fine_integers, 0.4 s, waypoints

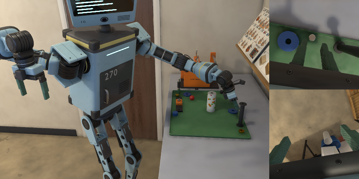R 126 -498 1234, 0 1 -100, 97 26 1, 110. L 605 474 862, 37 21 -91, 49 -87 -1, 30. Base. Camera 990 -883 1627, -60 68 -43, 77 64 -7
12615,-49794,123396,-19137,-24889,-142,11000,60489,47433,86244,-28669,-7407,-6309,2976,0,0,0

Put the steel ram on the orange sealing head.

12589,-49800,123409,-19149,-24902,-130,11000,61802,48872,82295,-28619,-7540,-6289,2976,-1,-2,0
